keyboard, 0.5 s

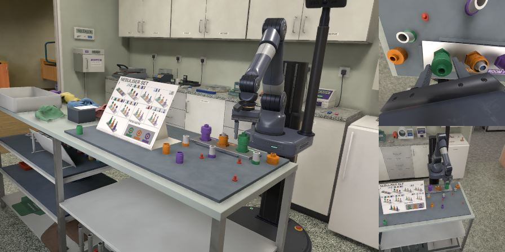R 248 334 1172, 0 100 0, -94 0 35, 54. Base. Camera 421, 1 25 97, 100 -6 0

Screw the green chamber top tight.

> r1 s1 q55
